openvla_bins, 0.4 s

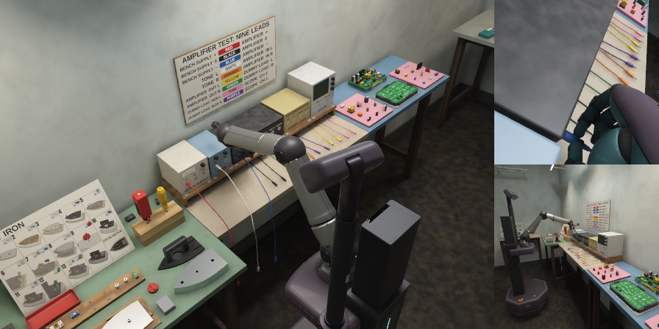R -22 -26 1889, -9 71 70, 76 -41 51, 0, tips 17 35 106, 19 55 108, 7 45 64, -10 42 57, -22 42 51. Base. Camera 2113, -6 -76 -65

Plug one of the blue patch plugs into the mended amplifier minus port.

128 128 128 128 128 128 0 128 129 128 128 127 127 128 128 128 128 128 128 128 128 128 128 128 128
